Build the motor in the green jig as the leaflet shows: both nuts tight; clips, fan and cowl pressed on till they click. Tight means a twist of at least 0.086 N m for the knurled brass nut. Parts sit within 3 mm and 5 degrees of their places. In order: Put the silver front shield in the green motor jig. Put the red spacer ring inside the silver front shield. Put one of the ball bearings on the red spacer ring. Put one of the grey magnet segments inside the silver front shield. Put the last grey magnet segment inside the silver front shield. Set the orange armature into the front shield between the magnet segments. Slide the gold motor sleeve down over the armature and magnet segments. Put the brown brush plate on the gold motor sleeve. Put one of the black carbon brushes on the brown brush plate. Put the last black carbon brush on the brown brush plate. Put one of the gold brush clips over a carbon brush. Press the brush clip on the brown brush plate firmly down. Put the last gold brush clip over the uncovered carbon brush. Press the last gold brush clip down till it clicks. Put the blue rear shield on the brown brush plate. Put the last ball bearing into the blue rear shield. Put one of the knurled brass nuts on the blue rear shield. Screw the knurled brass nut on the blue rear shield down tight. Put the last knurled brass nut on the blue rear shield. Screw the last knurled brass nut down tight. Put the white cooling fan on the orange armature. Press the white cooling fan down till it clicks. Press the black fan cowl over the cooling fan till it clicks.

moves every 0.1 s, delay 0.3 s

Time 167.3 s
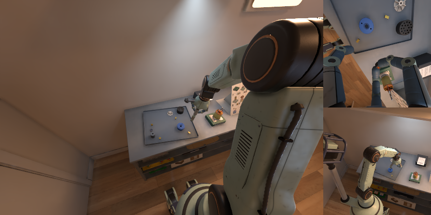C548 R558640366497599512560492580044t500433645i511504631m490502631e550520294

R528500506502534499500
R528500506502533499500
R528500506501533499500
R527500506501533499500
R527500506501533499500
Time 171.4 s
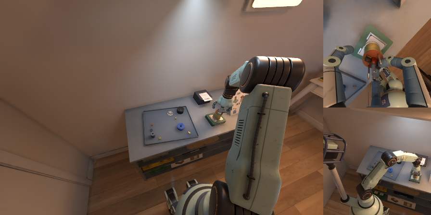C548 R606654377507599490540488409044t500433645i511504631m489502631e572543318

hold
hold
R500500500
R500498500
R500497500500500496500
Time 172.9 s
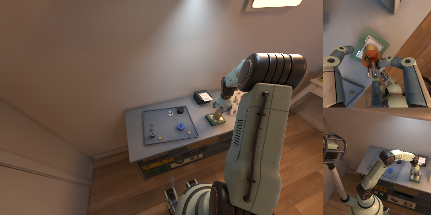C548 R607653378519598494539487409043t500433645i511504631m489502631e569540316

R500502500
hold
R500501500
hold
hold
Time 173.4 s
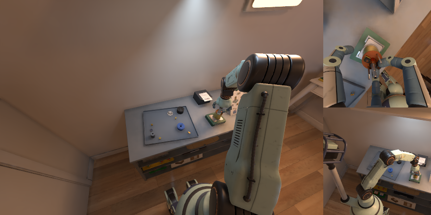C548 R607654378519598494537487408044t500433645i511504631m489502631e569540317

hold
hold
R499500499
hold
R498500500500499500500
R499500500499496502500
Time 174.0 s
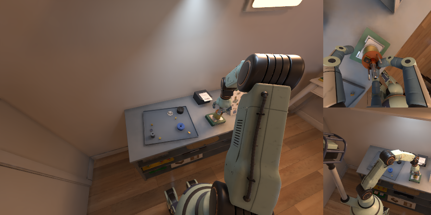C548 R607654378519598494537487408044t500433645i511504631m489502631e569540317

R500500500499495504500
R501501500499503504500
R501501500499511504500
R501501501498506505500
R501501501498497507500
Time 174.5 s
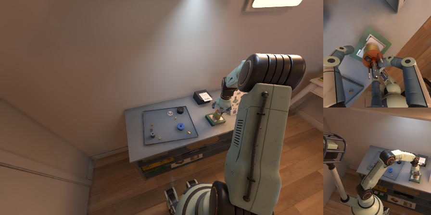C548 R606654377515599494541488410043t500434645i511504631m489502631e569540317

R501501500499495506500
R501502500499498505500
hold
hold
hold
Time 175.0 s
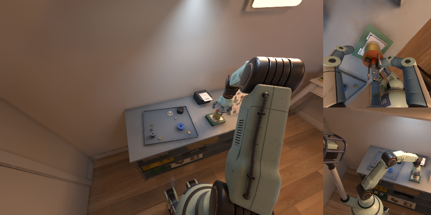C548 R606654378506599490539489408044t500433645i511504631m489502630e572543318

R500500500500497496500
R499500500501494492500
R498499500502495490500
R498499500503499490500
R498499500502500493500
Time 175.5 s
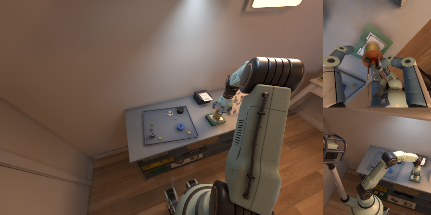C548 R606654377508599490541488410043t500433645i511504631m489502630e572543318

R499500499500499497500
R499501500500494500500
R500500500500491500500
R500500500500498500500
R500501500500508500500
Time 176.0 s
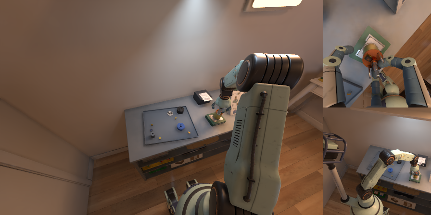C548 R606654377520598494543485411043t500433645i511504631m490502630e568540317

R500501501500513500500
R500501501500512500500
R500501500500503501500
R501501500499493502500
R501501500499492503500
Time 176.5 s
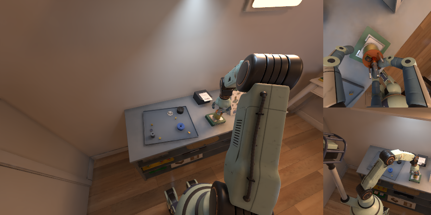C548 R606654378519598492537485408043t500433645i511504631m490502630e568540317

R501501500499497504500
hold
R500501500500500501500
R500501500
hold
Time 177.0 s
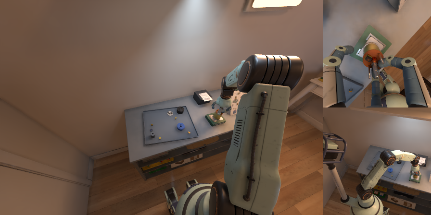C548 R606654378515599492542486410043t500433645i511504631m490502630e569541317

hold
R500500500
hold
R501498500500500501500
R502497500499500502500
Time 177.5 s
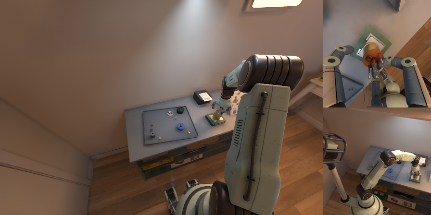C548 R606654378515599492543486411043t500433645i511504631m490502630e570541317

hold
R501499500
hold
hold
hold
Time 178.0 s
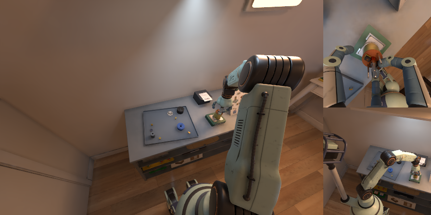C548 R606653377513599491543486411043t500434646i511504631m490502630e570541317

R500501500500497499500
R500502501501494499500
R500502500501496499500
R500502500
R500502500
hold
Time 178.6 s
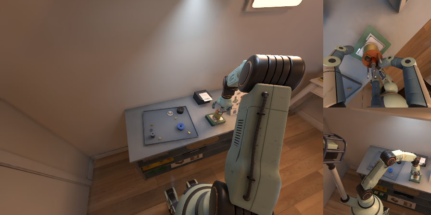C548 R607654378514599492547486413043t500433645i511504631m490502630e570541317

hold
hold
hold
hold
R500501500
hold
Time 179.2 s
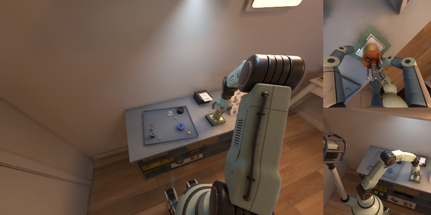C548 R607654378515599493547487413043t500433645i511504631m490502630e570541317

hold
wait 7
R499500500
hold
R499501500
hold
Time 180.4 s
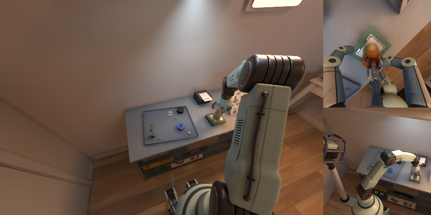C548 R607654378515599493547486413043t500433645i511504631m490502630e570541317

hold
hold
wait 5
R499501500
hold
hold
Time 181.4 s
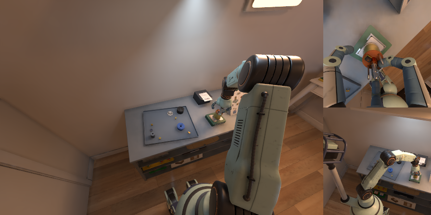C548 R606654378515599493547486413043t500433645i511504631m490502630e570541317

hold
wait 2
R500501500499500502500
R500501500499500504500
R501501500499500505500
R501501500498500504500
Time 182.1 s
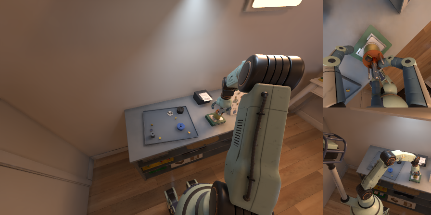C548 R606654378515599493547486413043t500433645i511505631m490502630e570541317

R501501500499500503500
R500501500499500503500
hold
hold
hold
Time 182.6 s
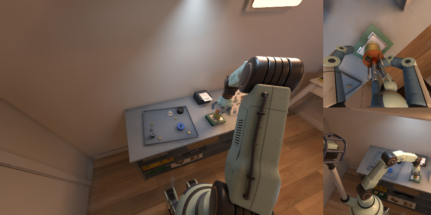C548 R606654377508599490548488413043t500434645i511505631m490501630e572543318

R501500500
R501499500
R501497500501500498500
R501496499501500496500
R501495496501500496500
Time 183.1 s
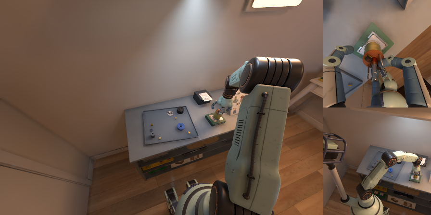C548 R606654377507599490548488413043t500433645i511504631m490501630e572543318

R501496494502500496500
R502497494502500496500
R502498495
R501499497500500499500
hold
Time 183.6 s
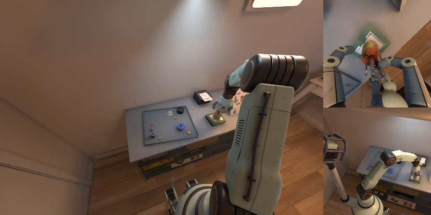C548 R607653376512599492548487413043t500433645i511505631m490501630e571540316

hold
hold
R499501502501496500500
R498501504501493501500
R498502506
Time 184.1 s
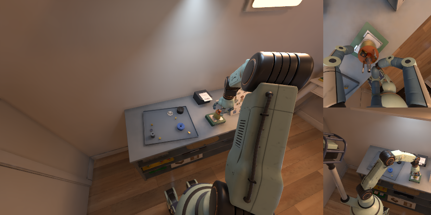C548 R608652374515599493547487413043t500433645i511505631m490501630e570538315

R499503507
R499503505501500500500
R499503503
hold
R500501501
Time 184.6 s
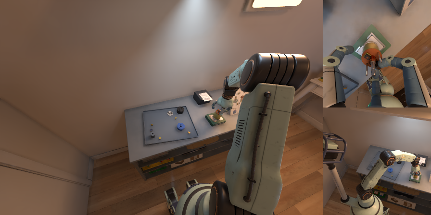C548 R607653377514599494553488416043t500433645i511505631m490501630e570539316

R500501500
hold
R500500500
hold
hold
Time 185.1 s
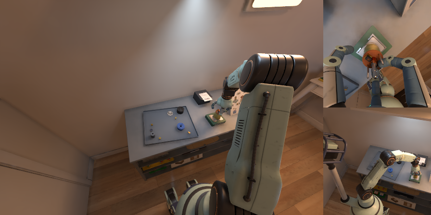C548 R607654378514599495553488416043t500433645i511505631m490501630e570540316

hold
R499501500
hold
R500501500
R500501500
R499501500
R498500500
hold
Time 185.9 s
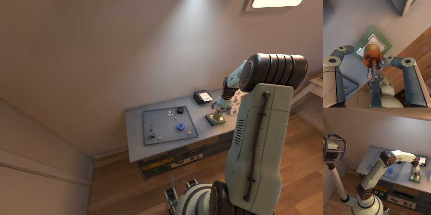C548 R606654378514599495553488416043t500433645i511505631m490501630e570540316

R499500500
hold
hold
R499501500
hold
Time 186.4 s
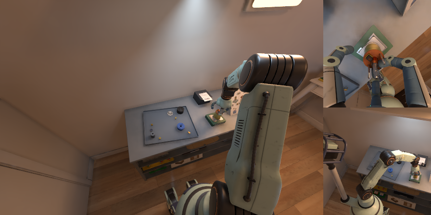C548 R606654378514599495553488416043t500433645i511505631m490502630e570540316

hold
R500500500
hold
hold
hold
R500500500499500501500
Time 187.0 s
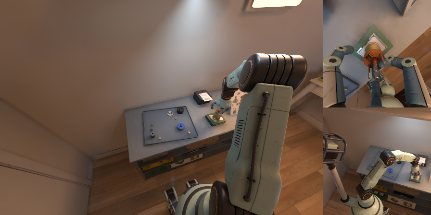C548 R606655378514599495553488416043t500433645i511505631m490502630e570540316

R500500500499500503500
R501501500499500504500
R501501500499500504500
R501501500499500504500
R501501500499500503500
R500501500499500502500t500498499
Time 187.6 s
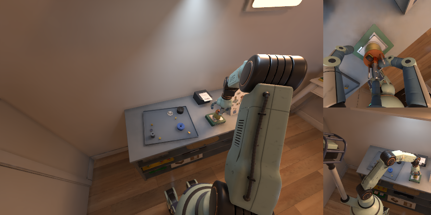C548 R606655377511599494553489416044t500433645i511505631m490502630e571541317

Rt500499499
Rt500499500
hold
Rt500501500i496499498
hold
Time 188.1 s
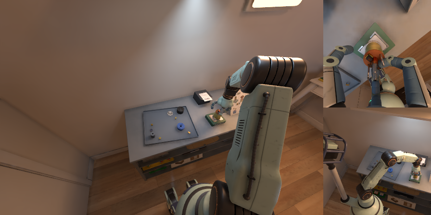C548 R606655377506600492554490416044t500432645i511505631m490501630e572542318

hold
hold
R501500500
hold
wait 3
Ri503502499m496502500
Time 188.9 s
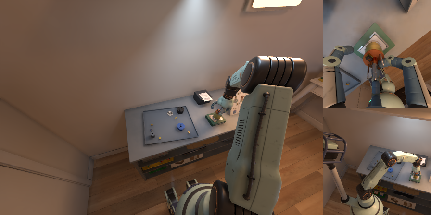C548 R606655377506600492554490416044t500433645i511505631m490502630e572542317

Ri506504504m495505504
Ri505505504m496507504
Ri505505504m495506504
Ri506504504m496506504
Ri507503503m495505504
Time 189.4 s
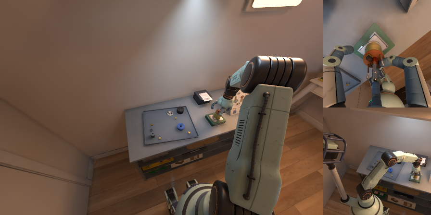C548 R606655377506600492554490416048t500433645i515507633m487504631e572542317

Rt500501500i506503503m494504504
Rt500500501i505503502m493503503
Rt500498501i503502502m492501503
Rt500495501i500500502m493502503
Rt500495501i497498501m500500502
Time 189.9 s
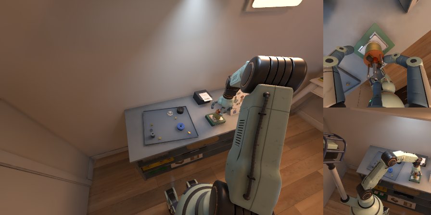C548 R606654378506600492554490416057t500434645i523513638m485509633e572542317

Ri497499501m503500501
Rt500506501i518511507m481513510
Rt500517500
R500497500t500518500
R500490500t500515499
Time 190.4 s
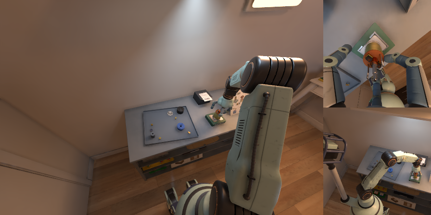C548 R606655377506600492554490416065t500428647i523513640m480511638e572542317

R500482500t500499500i499500500m500500499
R500473500t500501500i493496499m507496499
R500467500t500502500i498499500m501499500
R500469500t500510499i494496499m505497499
R500477500t500505500i504502500m495503500
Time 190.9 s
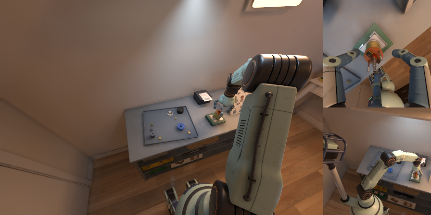C548 R606649377506600492554490416082t500446647i541523647m460523646e572540316

R500489500
hold
Ri503502500
hold
R499500500500499500500t500505498i495497497m505497498
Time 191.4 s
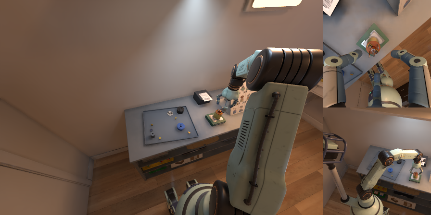C548 R606637377506600493554491416077t500452647i540523646m460523646e570535311

R494500500500494500500t500511492i490494491m510494491
R488500500500487500500t500512490i489494489m511494489
R480500501500478500500t500512489i489494490m511494490
R473500501500470501500t500510493i490494494m510494494
R470500501500466501500i491495497m509495497
R470500501501466501500
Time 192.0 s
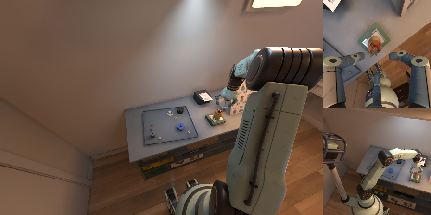C548 R603637377507600493561490422058t500463640i532518639m468518639e569534311

R470500501501466501500t500503499
R470500501500466501500t500500501
R470499502500466501500t500499500i494496497m506496497
R470500502500466501500t500503500i500499500m500500499
R470500501499466501500i501501500m499501500
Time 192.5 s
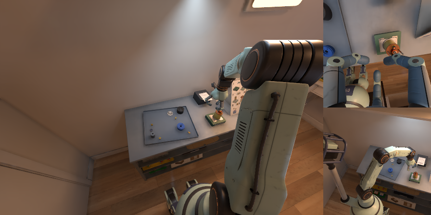C548 R588637378508600499595492471034t500473633i520512633m479512633e561530307

R471500501499466501500i503502501
R470500501499466502500m499501501
R470501501499466502500
R471501502500466501500
R471502502500466501500
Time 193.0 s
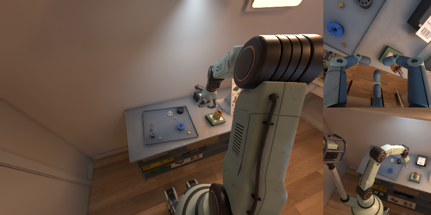C548 R572637379506600503594493534030t500476633i520511632m480512632e555527305

R471504501499466501500
R471507501499466501500
R471509502499466500500
R472510502499466500500
R473513501499466500500
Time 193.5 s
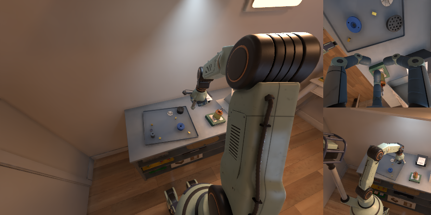C548 R555638379502600504554495584031t500476633i520512632m480512632e549527304

R476516501499466500500
R478519501499466500500
R479522501499466500500
R482524501499466500500
R486526502499466500500
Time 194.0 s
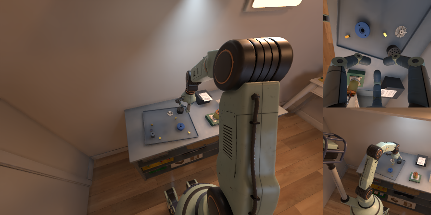C548 R541644380500600503492497600031t500476633i520512632m480512632e544530308

R489527501499466500500
R492528500500466500500
R494529500500466500500
R496529500500468499500
R498524500500477499500
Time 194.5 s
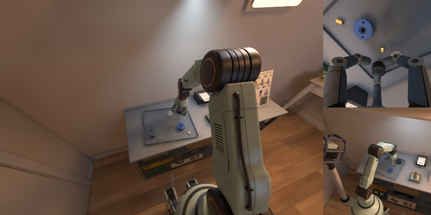C548 R531658380499600500434499575031t500476633i520512632m480512633e540537315

R499518500500486500500
R500510500
hold
hold
hold
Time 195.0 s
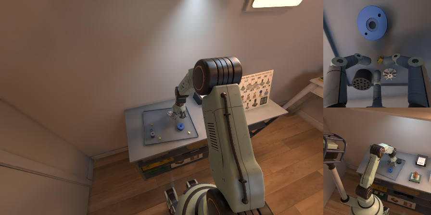C548 R530672380500600499406500535031t500476633i520512632m480512633e538545322

R499507501500499500500
R499514503
R499515502
R500512501
R500506500
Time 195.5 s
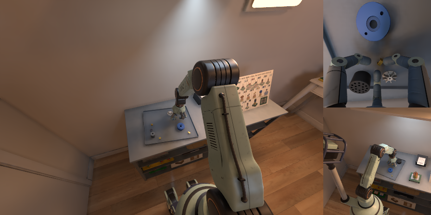C548 R529675380499600500406500533031t500476633i520512632m480512633e538546323

hold
hold
Rt500505500i496498500m504497500
hold
Rt500505500i496498500m504497500
Rt500504500i496498500m504498500
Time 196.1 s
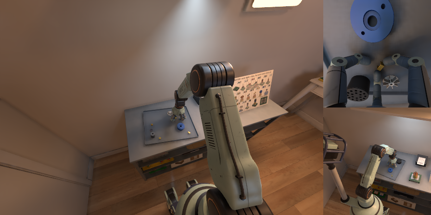C548 R529679381499600500406500533031t500476633i520512632m480512633e538549325

Rt500503500i496498500m504498500
Rt500500499i499499499m502499499
Rt500501498i496498497m504498497
Rt500504496i493496494m508496494
Rt500505496i491495494m509495493
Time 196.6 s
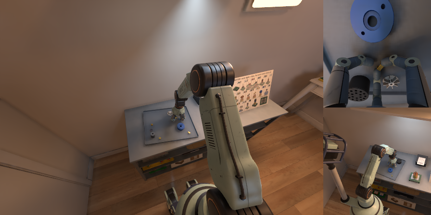C548 R529679381499600500406500533018t500483633i515509633m485508633e538549325

Rt500504498
Rm509498495
hold
hold
Rt500499500
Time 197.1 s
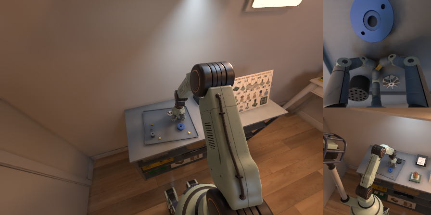C548 R529679381499600500406500533013t500488629i515505631m485504631e538549325

Ri492499496m508500496
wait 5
R500497500
R500492500
R500487500
R500486500
R500490500
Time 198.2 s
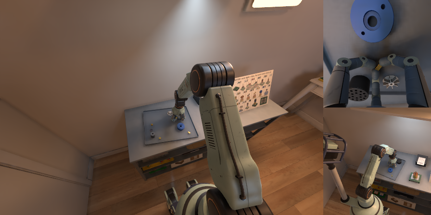C548 R529678381499600500406500533013t500488629i515505631m485504631e538549325

R500495500
hold
hold
hold
Rt500489508i493499497m507500497
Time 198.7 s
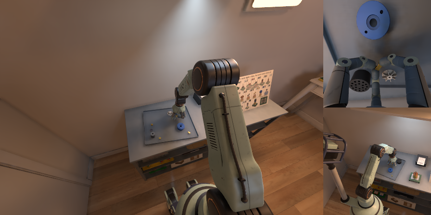C548 R529673381499600500406500533013t500488629i515505631m485504631e538546322

hold
Rt500489507
Rt500488505m507499496
Rt500488505
Rt500487504
Rt500487504
Rt500486503
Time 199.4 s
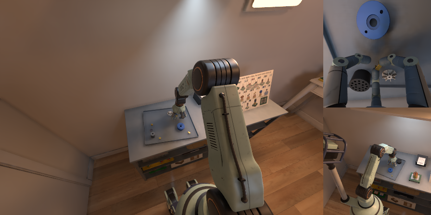C548 R529673381499600500406500533022t500474638i515505631m485504631e538546322

hold
hold
Rt500486501
Rt500486501
Rt500486500
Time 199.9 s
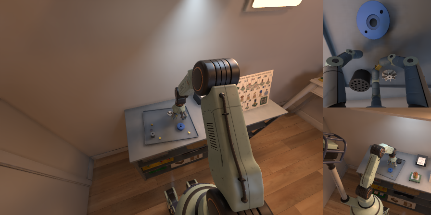C548 R529673381499600500406500533036t500453644i515505631m485504631e538546322

Rt500492500
hold
hold
hold
hold
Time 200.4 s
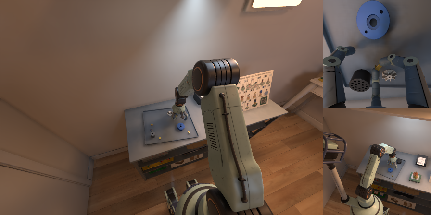C548 R529673381499600500406500533048t500436645i515505631m485504631e538546322

hold
R501491500500503499500
R503480500500506499500
R508468500500509500500
R516460500500512499500
R526461500499514499500
R536466501499515499500
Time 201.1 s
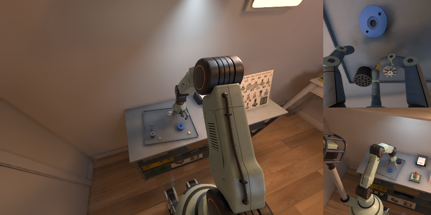C548 R530667381500600500408500539049t500434645i515505631m485504631e538543321

R543475501499515499500
R547482501499515499500
R550488501499515499500
R550494501499514499500
R550498501499514499500
